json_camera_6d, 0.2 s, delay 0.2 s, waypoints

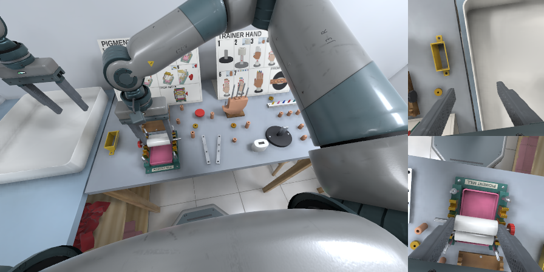R -168 10 495, 0 58 82, -99 14 -10, 82. L -489 -102 500, 0 57 82, -99 14 -10, 80. Camera 500, 0 -57 -82
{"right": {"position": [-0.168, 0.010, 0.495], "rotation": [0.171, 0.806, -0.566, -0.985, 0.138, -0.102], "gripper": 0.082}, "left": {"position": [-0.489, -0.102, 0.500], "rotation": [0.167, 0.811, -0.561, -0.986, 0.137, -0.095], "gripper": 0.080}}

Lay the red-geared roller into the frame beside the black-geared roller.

{"right": {"position": [-0.169, 0.012, 0.498], "rotation": [0.168, 0.805, -0.568, -0.986, 0.136, -0.098], "gripper": 0.071}, "left": {"position": [-0.490, -0.101, 0.500], "rotation": [0.174, 0.806, -0.566, -0.985, 0.141, -0.101], "gripper": 0.080}}
